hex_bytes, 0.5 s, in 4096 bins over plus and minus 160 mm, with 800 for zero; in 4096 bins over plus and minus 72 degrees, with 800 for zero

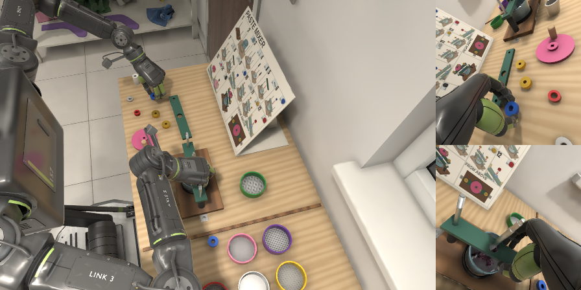R -48 821 402, 2 100 8, 97 -4 26, 32, tips 15 24 124, 23 71 125, 6 71 125, -10 43 56, -22 42 51. L -218 877 762, 0 100 0, -81 0 58, 23, tips 14 -28 124, 23 -65 125, 7 -65 125, -10 -43 56, -22 -42 50. Base. Camera 916, 2 85 53, 100 -2 0

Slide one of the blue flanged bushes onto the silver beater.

81480375F8008008008677FD7AA80280183980280084B8038027CE84E80A7D68589705473F78007FF850EB780180C80C800800800800800800800800800800800800800800800
